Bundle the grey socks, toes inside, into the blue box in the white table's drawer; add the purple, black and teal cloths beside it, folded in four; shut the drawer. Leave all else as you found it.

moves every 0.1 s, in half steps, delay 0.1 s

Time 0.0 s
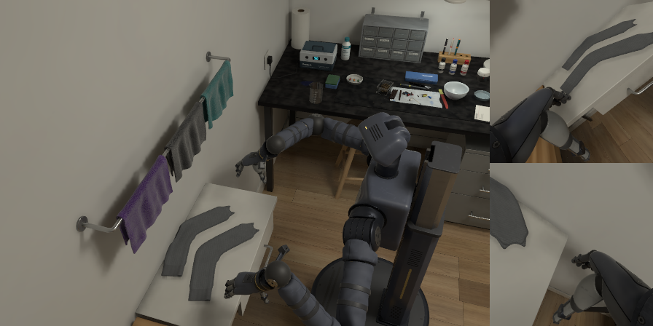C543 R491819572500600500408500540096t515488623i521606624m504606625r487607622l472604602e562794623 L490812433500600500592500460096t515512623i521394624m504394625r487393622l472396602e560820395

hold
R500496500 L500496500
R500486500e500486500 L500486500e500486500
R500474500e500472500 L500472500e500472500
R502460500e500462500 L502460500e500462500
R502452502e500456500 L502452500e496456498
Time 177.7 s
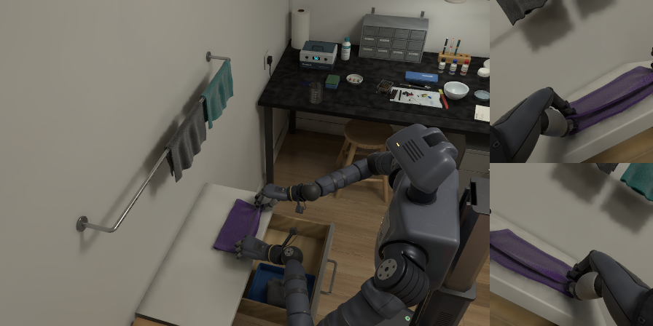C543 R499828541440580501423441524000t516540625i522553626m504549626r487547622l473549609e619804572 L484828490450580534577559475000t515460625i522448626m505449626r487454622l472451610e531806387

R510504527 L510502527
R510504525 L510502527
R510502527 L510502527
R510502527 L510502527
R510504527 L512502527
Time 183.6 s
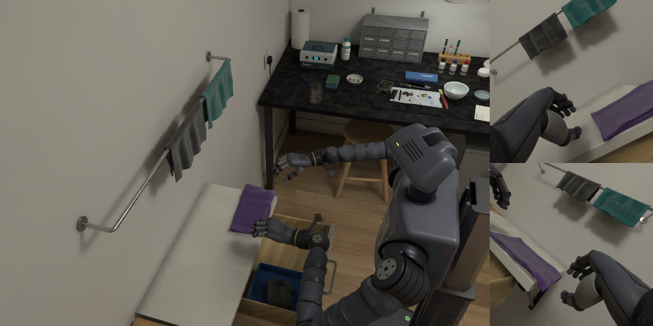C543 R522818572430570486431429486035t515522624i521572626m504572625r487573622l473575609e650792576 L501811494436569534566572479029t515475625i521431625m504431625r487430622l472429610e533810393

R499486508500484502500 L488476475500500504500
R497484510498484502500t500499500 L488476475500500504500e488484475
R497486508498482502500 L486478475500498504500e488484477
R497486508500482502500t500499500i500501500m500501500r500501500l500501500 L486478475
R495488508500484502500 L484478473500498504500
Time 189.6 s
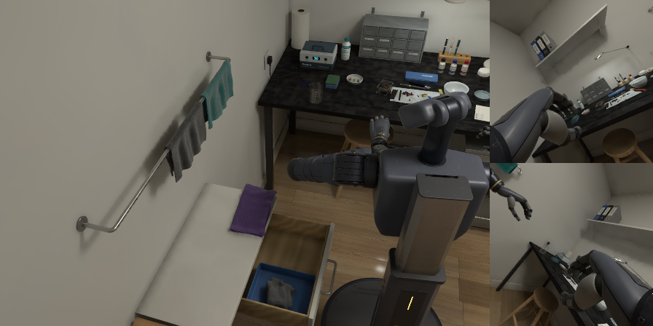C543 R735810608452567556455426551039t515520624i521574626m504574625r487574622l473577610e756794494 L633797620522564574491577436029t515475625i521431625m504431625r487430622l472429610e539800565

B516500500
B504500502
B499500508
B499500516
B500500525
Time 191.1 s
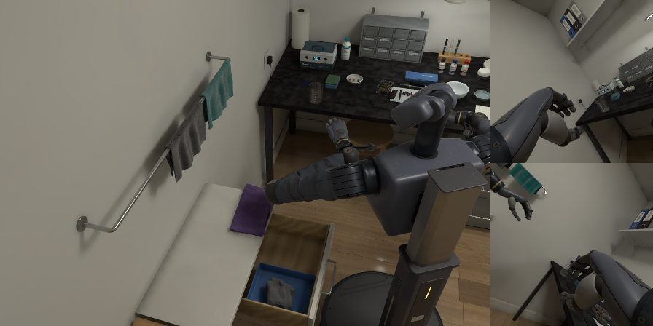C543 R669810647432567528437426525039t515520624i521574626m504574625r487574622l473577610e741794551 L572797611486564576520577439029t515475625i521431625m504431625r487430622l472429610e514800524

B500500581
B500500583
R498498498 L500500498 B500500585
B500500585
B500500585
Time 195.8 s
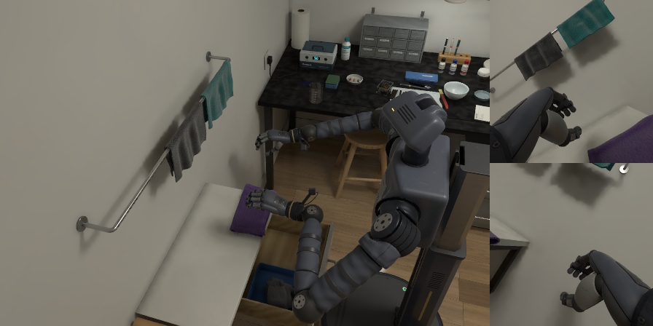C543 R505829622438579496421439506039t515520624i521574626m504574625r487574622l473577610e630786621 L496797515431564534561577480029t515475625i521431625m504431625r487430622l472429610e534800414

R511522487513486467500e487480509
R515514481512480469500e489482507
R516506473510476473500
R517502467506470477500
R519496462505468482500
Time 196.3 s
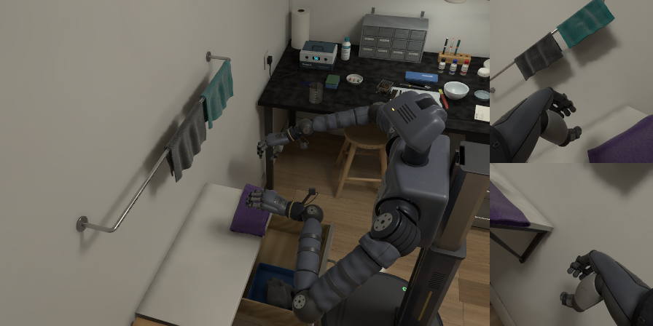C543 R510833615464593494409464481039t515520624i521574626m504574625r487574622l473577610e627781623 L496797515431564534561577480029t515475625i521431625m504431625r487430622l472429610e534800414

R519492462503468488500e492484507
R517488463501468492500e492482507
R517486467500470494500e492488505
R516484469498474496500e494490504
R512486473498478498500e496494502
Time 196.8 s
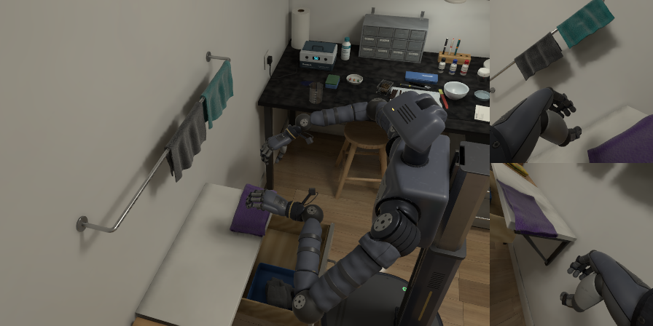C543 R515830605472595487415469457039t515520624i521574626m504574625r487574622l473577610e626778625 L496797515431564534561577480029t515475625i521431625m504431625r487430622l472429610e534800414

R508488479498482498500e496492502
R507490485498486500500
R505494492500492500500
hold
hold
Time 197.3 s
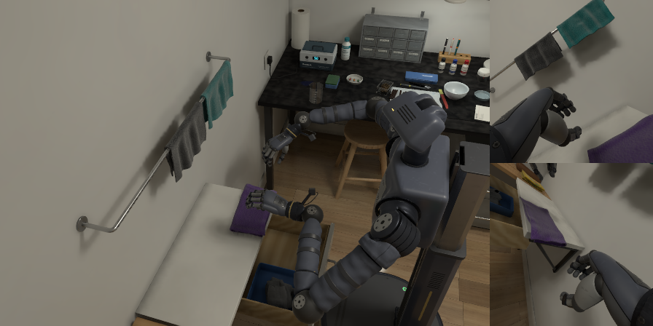C543 R517828602474595484419469449039t515520624i521574626m504574625r487574622l473577610e625777625 L496797515431564534561577480029t515475625i521431625m504431625r487430622l472429610e534800414

R498500496496496502500 L497500486498502496500
R493502491494490506500 L492498473493504491500
R489504483491484511500 L486498455489506483500
R486504477489480511500 L484498445486506479500
R486506477487480513500 L483498441484508477500e497438434
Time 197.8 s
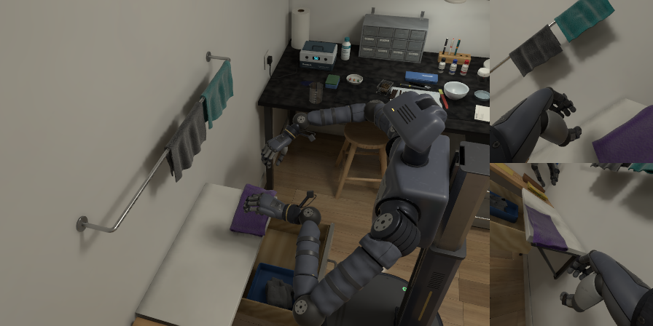C543 R514828598470591473429459442039t515520624i521574626m504574625r487574622l473577610e622782623 L494797505442575531569566471029t515475625i521431625m504431625r487430622l472429610e534793405

R488506479487480513500 L483496443484508477500
R488506481487480513500 L482498445484508477500
R488506479487478513500 L484500449484508477500i500501500r500501500
R488506479487478513500 L484502449484508477500
R488506479489480513500 L486500451484508477500
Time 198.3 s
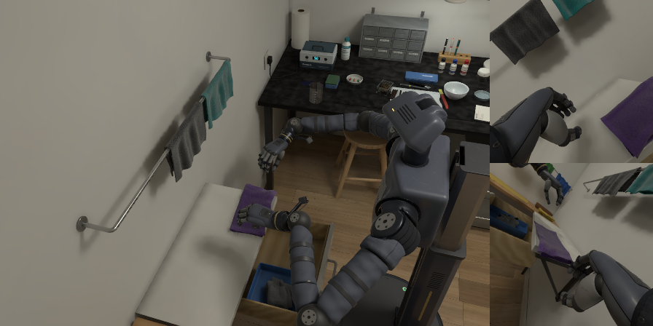C543 R511830592466583456447444436039t515520624i521574626m504574625r487574622l473577610e614791617 L490798491461589522578545457029t515475624i521432625m504431625r487431622l472428610e535778390

R488506479489480511500 L488500453484510479500
R490504479487482511500 L488500455486512481500t500499500l500501500
R490506481489484509500 L489502457489518485500m500501500
R491506483489488507500 L491504459491524491500
R493504485488490505500 L493504460491526493500
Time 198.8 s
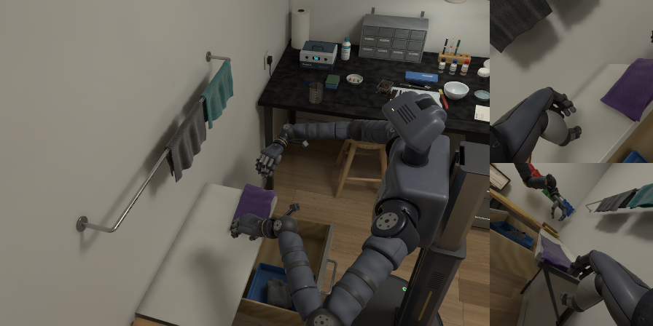C543 R508831587466575443461434436039t515520624i521574626m504574625r487574622l473577610e605796611 L488798480476595517576530442028t515474624i521432625m504432625r487431622l472429610e541766380

R495506484488490505500 L493506462491526493500t500499500r500501500
R495506484489490507500 L493506464493526492500t500500499i500501500
R493506483489488507500 L493506466493526492500t500501500
R495506482488488505500 L493508466491528493500t500501500
R492504481488490505500 L493508464491528493500l500501500
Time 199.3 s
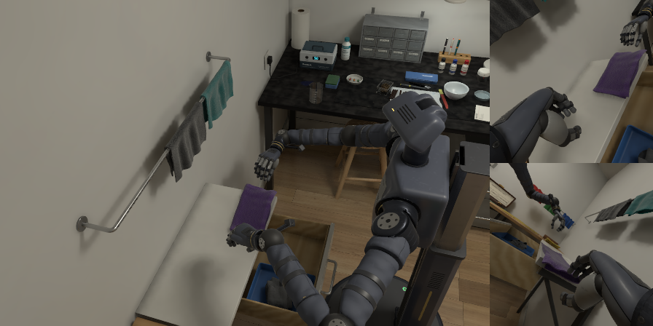C543 R507832581469565431472424441039t515520624i521574626m504574625r487574622l473577610e596798605 L486800469487598514559519421028t515475624i521433625m504432625r487432622l472429610e546761374

R492506479488490505500 L493508464491526493500t500495499i500502499m500501500
R490504475491490507500 L493506464491526493500t500500501i499500500m500499500
R490504469492492505500 L493506464493526492500t500496500i500502500m500501500
R489502463494494502500 L493506466494526494500t500501500i500499500
R489500459496496502500e487504489 L495506468496524496500t500501500i500499500m500501500
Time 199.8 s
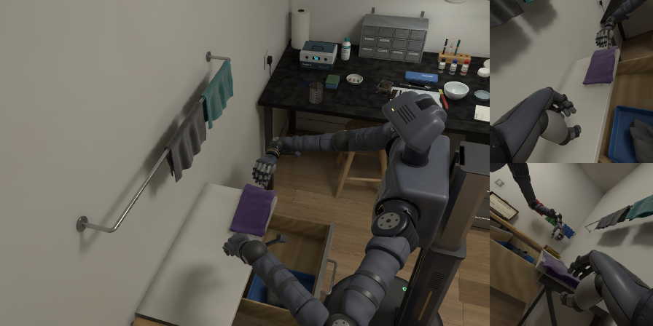C543 R504833573471558424479419446039t515520624i521574626m504574625r487574622l473577610e588799598 L485802459496599510540511409024t515472624i521434625m504433625r487432622l472430610e547759373

R487500459 L498504472496522498500
R489500467498498500500 L498502476496516500500
R492502477 L497502484498512500500
R495500488 L497502492
hold
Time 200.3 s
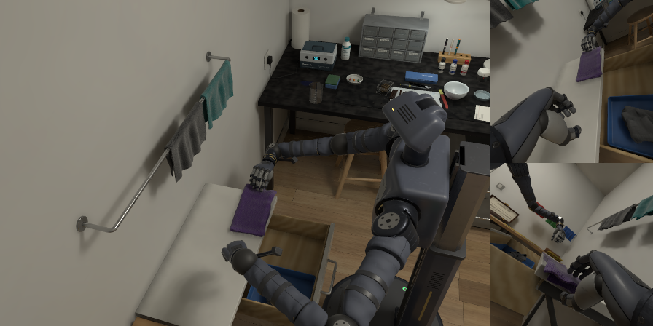C543 R502833566472557423480418446039t515520624i521574626m504574625r487574622l473577610e586800595 L484803455497600509529509405026t515473624i521433625m504433625r487432622l472430610e547759373

hold
hold
R500500498
R498500494 L500500498
R495500492
R495500490
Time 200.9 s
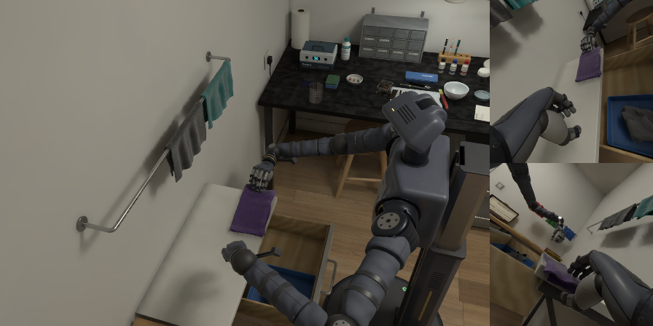C543 R501833565472557423480418446039t515520624i521574626m504574625r487574622l473577610e586800595 L484803455497600509529509405026t515473624i521433625m504433625r487432622l472430610e548759373

R497500490
R497500490
R497500492
R495500492
R498502494
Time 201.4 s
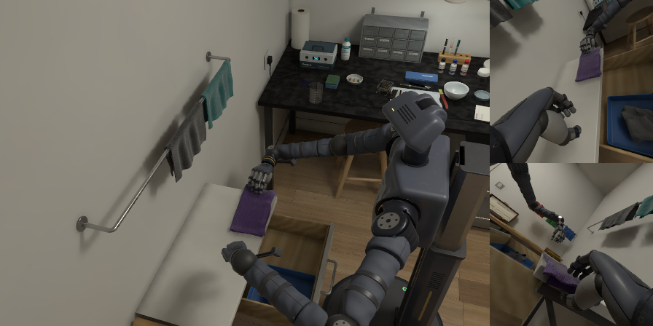C543 R500833563472557423480418446039t515520624i521574626m504574625r487574622l473577610e586801594 L484803455497600509529509405026t515473624i521433625m504433625r487432622l472430610e548759373

R498500496
R500500500 L500500502
hold
hold
R500500498
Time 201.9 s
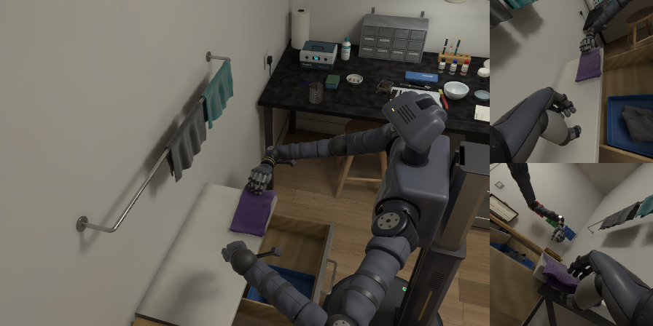C543 R500833562472557423480418446039t515520624i521574626m504574625r487574622l473577610e585801594 L484803455497600509529509405026t515473624i521433625m504433625r487432622l472430610e547760373

Rt500501500i500499500r500497500l500497500
R500498500t500507499i500496499m500498499r500494500l500493500
R500496502t501515497i500492498m500496499
R502494504500500502500t502525493i500486497m500493498r500496500
Rt503525492i499486497m500492499r500497500l500498500 L502500498
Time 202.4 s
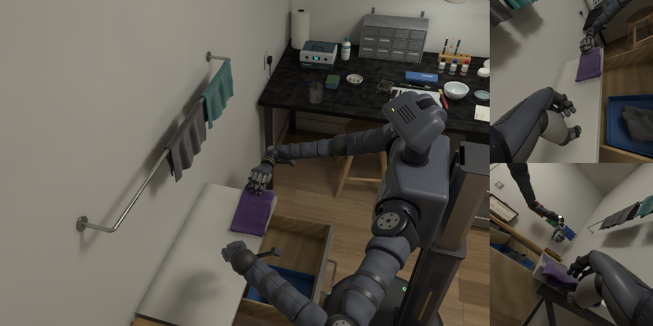C543 R500833563472557423481418446020t516532622i521565624m504570624r487568622l473570610e586801594 L484803455497600509529509405026t515473624i521433625m504433625r487432622l472430610e547760373

R500496500t502515495i499492498r500497500l500497500
R500494498t501505499i500497500r500496500l500495500
Rt500499502i500499501m500499501r500495500l500495500
R500496498t499494503i500502501m500500501l500496500
R500496498t499495502i500501501m500499501r500496500l500496500
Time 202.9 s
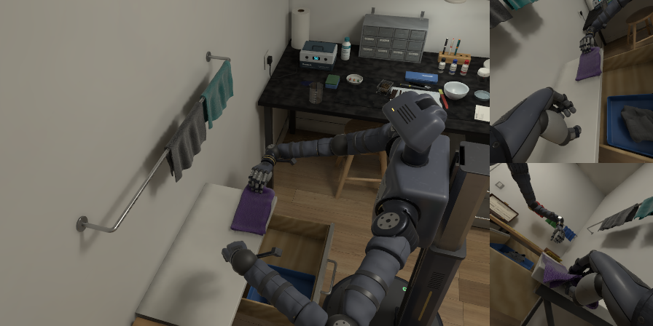C543 R500831563472557423481418446011t516537622i520561624m504564625r487562622l473564610e586800595 L485803455497600509529509405026t515473624i521433625m504433625r487432622l472430610e548759373

R500498500t499498501i500499500
R500498502
R502498502t500501500m500499500r500498500l500499500
R502496504m500499500 L500498502
R502496504t500502500i500499500m500499500l500499500
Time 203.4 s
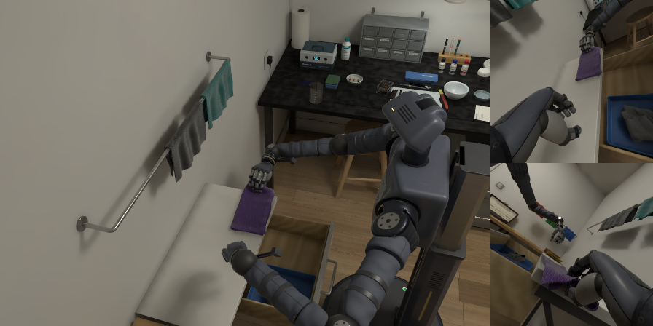C543 R501831564472557423481418446011t515536623i520560624m504563625r487559622l473561610e587801595 L484803455497600509529509405026t515473624i521433625m504433625r487432622l472430610e548759373

Rt500503500i500498500m500499500
R500498502t500504499i500497500m500498500r500499500l499499500
R500498502t501505498i500496499m500497499l499498500
R500496504t501506498i500496499m500497499r500498500
Rt501507498i500495499 L500500500
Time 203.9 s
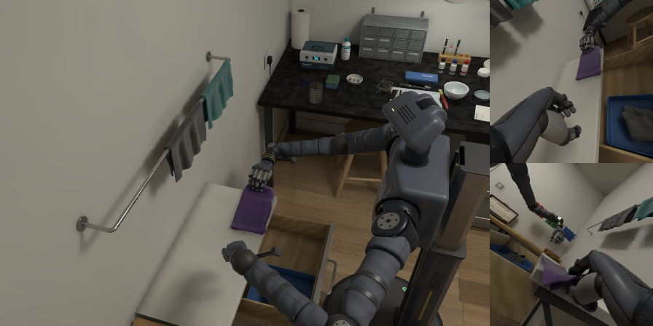C543 R501830564472557423481418446005t516539622i521558624m504560624r487557622l472559610e587800596 L484803455497600509529509405026t515473624i521433625m504433625r487432622l472430610e548759373

R502498502t501507498m500498500
Rt501508497i500494498m500498499r500499500l500499500
Rt501510497i500493498m500497499r500499500l500498500
Rt501511496m500497499
Rt501512495i499492497m500497499r500499500
Rt501513495i499491497m500496499r500498500
Rt501514495i499490497
Rt502515494i500489496m500496499l500499500
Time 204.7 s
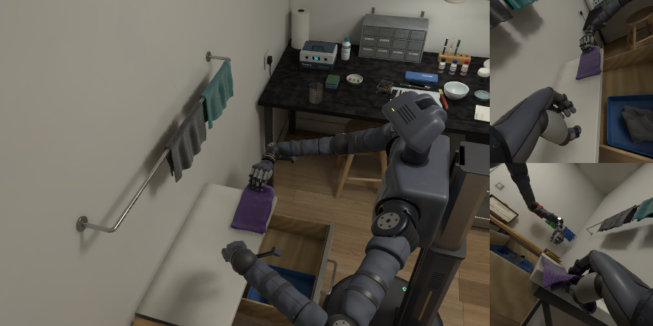C543 R501830565472557423481418446002t516541622i521558625m504557624r487554622l472556610e587800596 L484803455497600509529509405026t515473624i521433625m504433625r487432622l472430610e548759373

Rt502517493i500488496m500495499
Rt502518492i500487495m500495498r500499500l500498500
Rt502520492m501495498
R500498500t502521491i499486495m501494498r500498500
R498490498504500498500t502522490i498485494
R498478496506500498500t502523489i498484494m500493497l500499500
R499466492510500495500t502524488i498483493
R499458490514500495500t503525488i499482493m500492497r500499499e519482533
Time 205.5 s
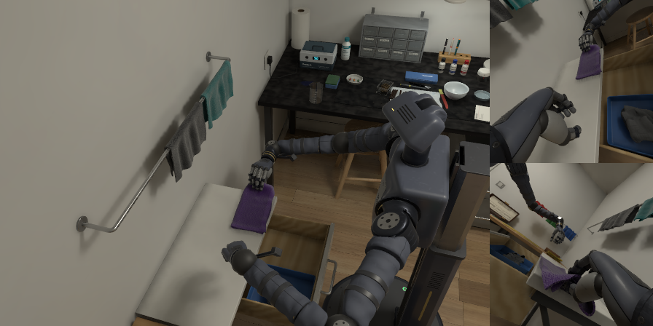C543 R501825563473562426479422442000t515541623i520557625m504556625r487552622l472554610e589799599 L484803455497600509529509405026t515473624i521433625m504433625r487432622l472430610e548759373

R499454488514500495500t503526487e517476533
R497452486514500495500t504527486i499481492m500492496l500499500
R497454484514500495500t503529485i498480492m501491496r500499500
R497456482514500495500t504530484i499480491
R496458480512500495500t505531484i502479491
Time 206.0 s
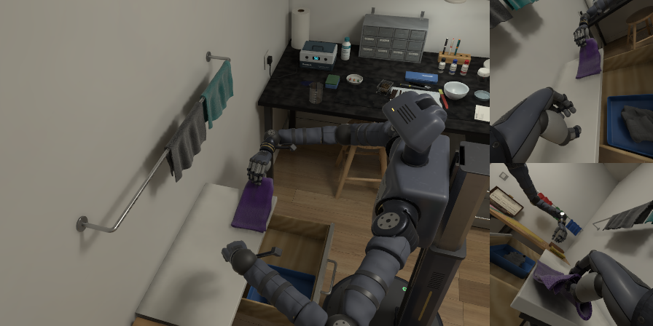C543 R500813560477572435475431432000t514541623i517557625m504555625r487551621l472553610e592793606 L484803455497600509529509405026t515473624i521433625m504433625r487432622l472430610e548759373

R494458480512500495500t506532483i503478491m500491496l500499500
R494458478512500495500t506533482i502478490
R494458474512500495500t506534481i501477490m500489495r500499500
R496458472512500497500t505535480i499476489 L500500500
R494458472512500497500t505536479i498475489l500499500e487466511
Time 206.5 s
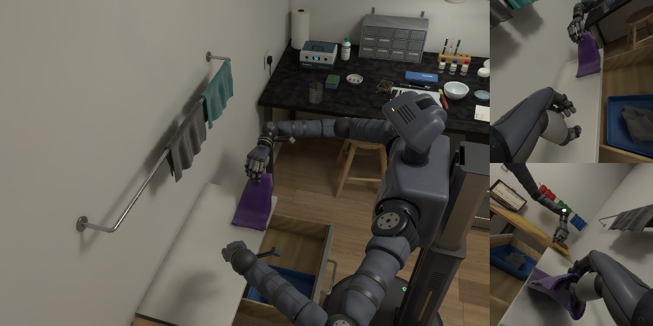C543 R499802553480580444473440425000t516542623i521557626m503554625r487550621l472552610e589787608 L484803455497600509529509405026t515473624i521433625m504433625r487432622l472430610e548759373

R494462470512500495500t505537478i498475488m502489494r500499500
R493462468512500495500t505538477i498474487
R495464468512500495500m502488494
R495462468512500497500
R495464468512500497500
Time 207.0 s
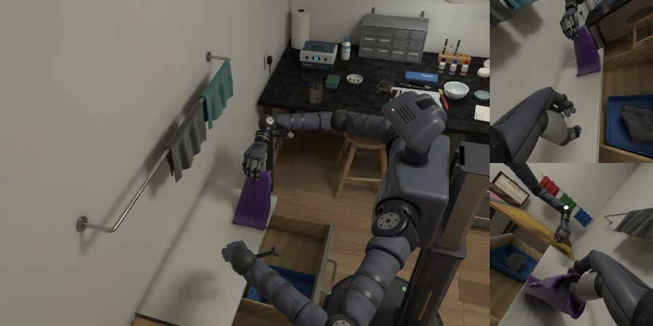C543 R497794546483586452471449419000t517542623i522557626m505554625r487549622l472551610e584778609 L484803455497600509529509405026t515473624i521433625m504433625r487432622l472430610e548760373

R497466468512500495500
R497466466512500495500
R499464464510500497500
R501462464510498497500
R501462464510498497500
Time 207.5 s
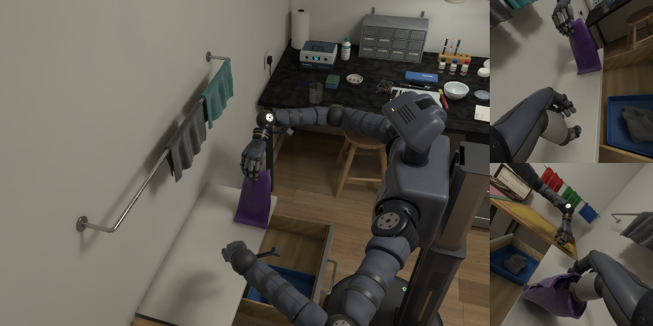C543 R497784537486591461470458414000t517542623i522557626m506554625r487549622l472551610e578771607 L484803455497600509529509405026t515473624i521433625m504433625r487432622l472430610e548760373

R503464460510500497500
R505468458510500497500e477462490
R505470459510500497500
R507472461508500495500
R511478461508498495500
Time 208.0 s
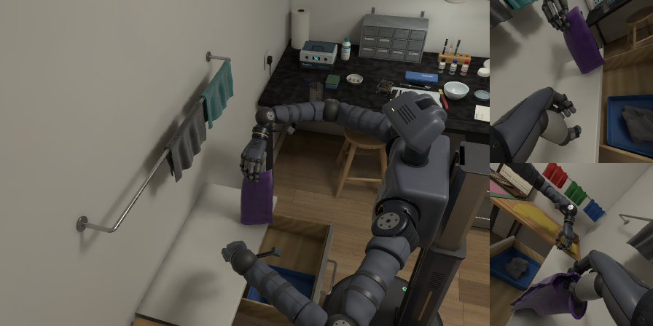C543 R498776527489594469469467411000t517542623i522556626m506554625r487549622l472551610e572762604 L484803455497600509529509405026t515473624i521433625m504433625r487432622l472430610e548760373

R513484463510498497500
R515492467508500497500
R517496467506500498500
R523498464
R529500462504498500500
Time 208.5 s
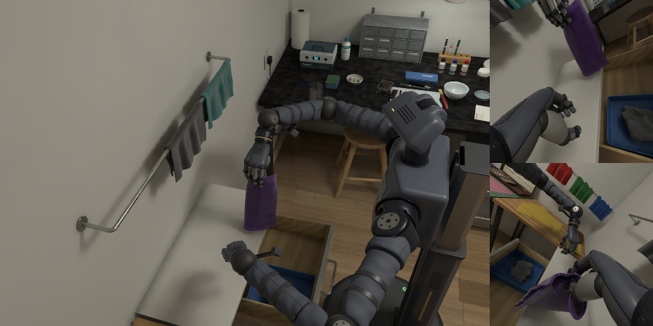C543 R504774516492596475469474409000t517542623i522556626m506554625r487549622l472551610e569758601 L484803455497600509529509405026t515473624i521433625m504433625r487432622l472430610e548760373

R533502461
R535500461502500500500e498484500
R539500461504500498500e498484498 Le498494500
R539500463e498490498
R537502465502498500500
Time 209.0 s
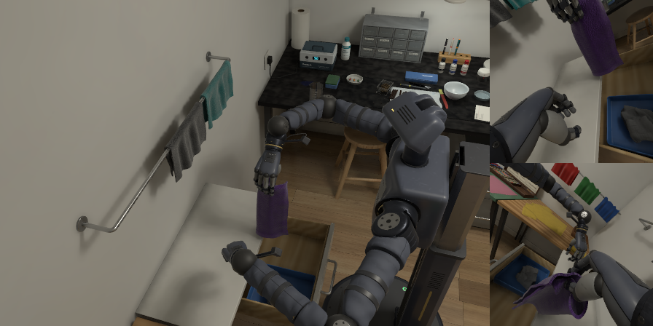C543 R513774506493597478469477408000t517542623i522556626m506554625r487549622l472551610e568755601 L484803455497600509529509405026t515473624i521433625m504433625r487432622l472430610e547759373

R536504467502498500500
R534502471504498498500
R530502478
R525506482
R521510486502500500500
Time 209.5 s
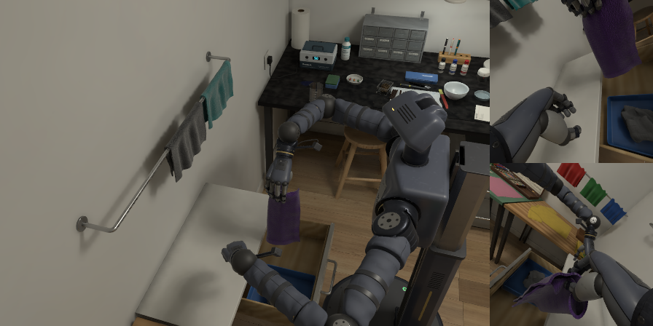C543 R521775500494598480470479407000t517542623i522556626m506554625r487549622l472551610e567754599 L484803455497600509529509405026t515473624i521433625m504433625r487432622l472430610e548758373

R517520487504500498500
R515530489
R515542489502500500500
R513548491502500500500e502512502
R511548493504500500500e500514498
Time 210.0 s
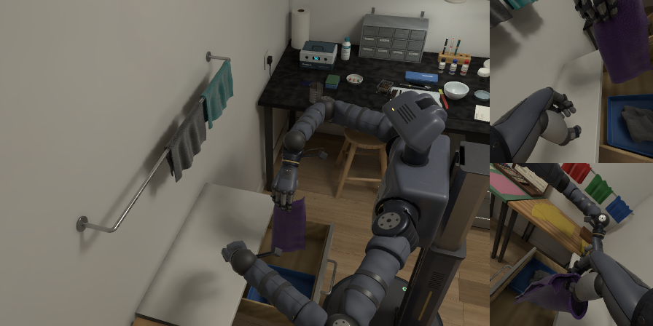C543 R525786497495598482470481406000t517542623i522556626m506554625r487549622l472551610e567756599 L484803455497600509529509405026t515473624i521433625m504433625r487432622l472430610e548759373

R508542495e502514502
R506534496e502516500
R504524500
R502512500
hold
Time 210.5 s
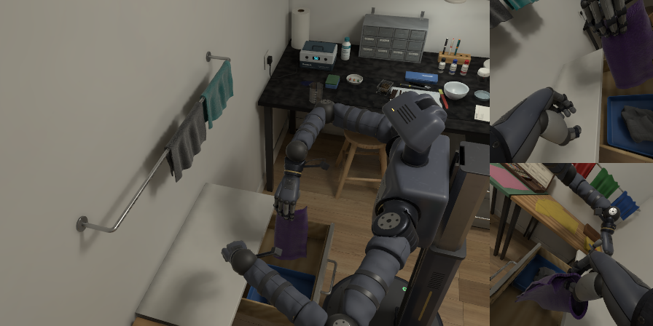C543 R526793496494598483470482406000t517542623i522556626m506554625r487549622l472551610e567760599 L484803455497600509529509405026t515473624i521433625m504433625r487432622l472430610e548759373

hold
hold
hold
hold
hold
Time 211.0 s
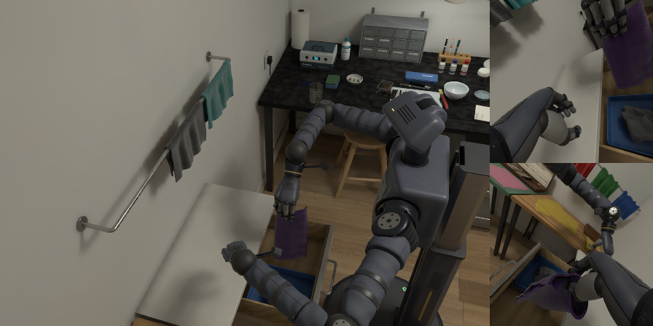C543 R526793496494598483470482406000t517542623i522556626m506554625r487549622l472551610e567760599 L484803455497600509529509405026t515473624i521433625m504433625r487432622l472430610e548759373

hold
R498506496
R497514492
R497524492502500498500
R495530492
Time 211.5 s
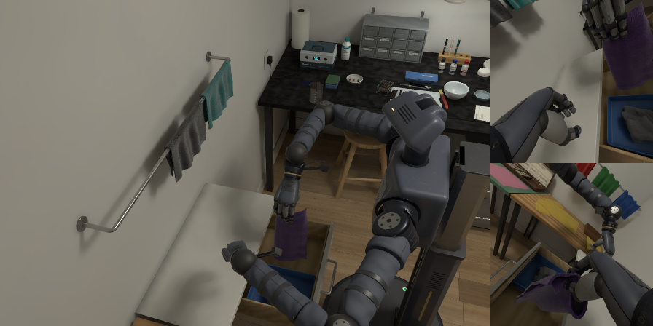C543 R526795495495599484470483406000t517542623i522556626m506554625r487549622l472551610e566761598 L484803455497600509529509405026t515473624i521433625m504433625r487432622l472430610e548759373

R498530494
R498528496
R500528502
R502526506
R505524514
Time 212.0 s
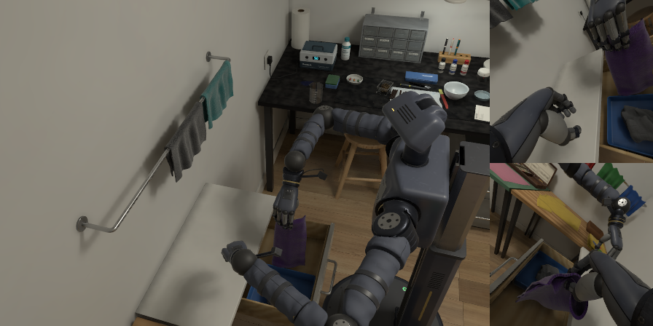C543 R526804495495599484470483406000t517542623i522556626m506554625r487549622l472551610e567766597 L484803455497600509529509405026t515473624i521433625m504433625r487432622l472430610e548759373

R506524520
R508522523
R510520523
R510522523
R508522521
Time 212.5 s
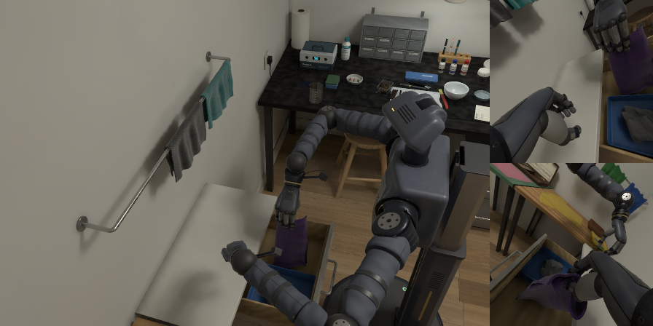C543 R527809500495599484470483406000t517542623i522556626m506554625r487549622l472551610e572769602 L484803455497600509529509405026t515473624i521433625m504433625r487432622l472430610e548759373

R506520522
R508520523e517502517
R508520523
R508520521
R508522521
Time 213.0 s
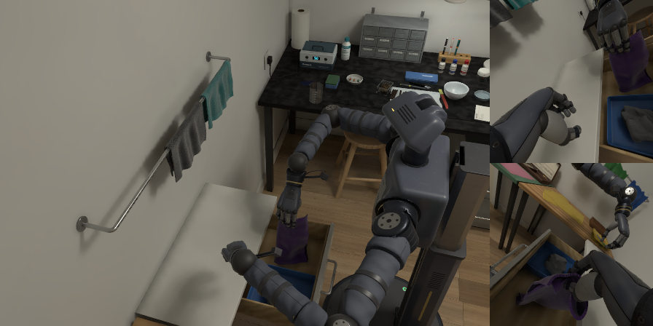C543 R529815506495599484470483406000t517542623i522556626m506554625r487549622l472551610e577771606 L484803455497600509529509405026t515473624i521433625m504433625r487432622l472430610e548759373

R508522521
R508522521
R508522521
R506522524
R508522521
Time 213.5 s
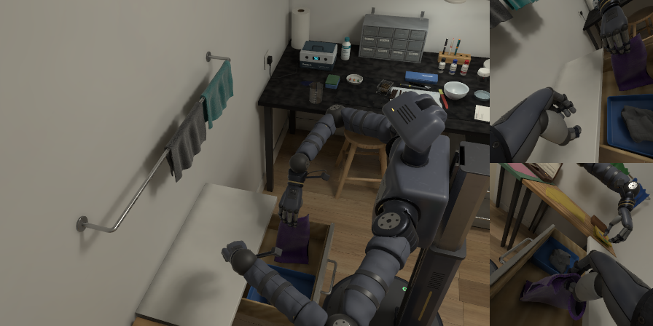C543 R531822513495599484470483406000t517542623i522556626m506554625r487549622l472551610e582774609 L484803455497600509529509405026t515473624i521433625m504433625r487432622l472430610e548759373

R508522521
R508520521
R506522522
R506522520502500500500
R508520519
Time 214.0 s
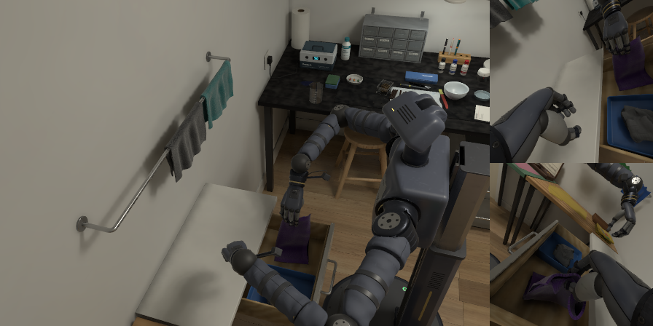C543 R533827518495599484470483406000t517542623i522556626m506554625r487549621l472551610e587776612 L484803455497600509529509405026t515473624i521433625m504433625r487432622l472430610e548759373

R508520521502500500500
R508522523
R506522522502500500500
R508520521504500500500
R508520521
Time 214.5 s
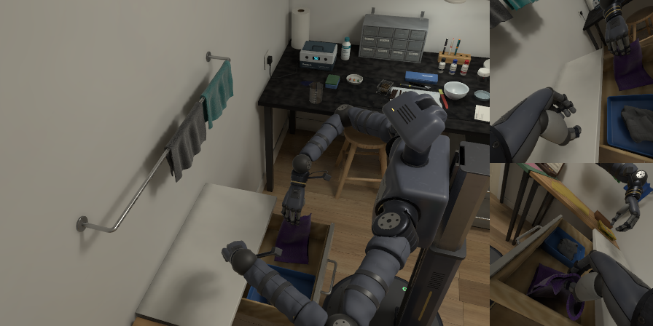C543 R535833524495599486470485406000t517542623i522556626m506554625r487549621l472551610e592777614 L484803455497600509529509405026t515473624i521433625m504433625r487432622l472430610e548759373

R508518519502500498500
R505516518e508496505
R505512512502500500500
R503508508
R502504504
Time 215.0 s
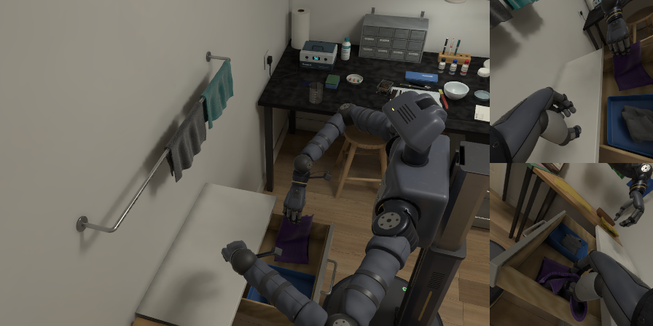C543 R536837528496599487470487406000t517542623i522556626m506554625r487549621l472551610e594777616 L484803455497600509529509405026t515473624i521433625m504433625r487432622l472430610e548759373

hold
hold
hold
R498500496502500500500
R495500488504498498500
R492502479506496498500
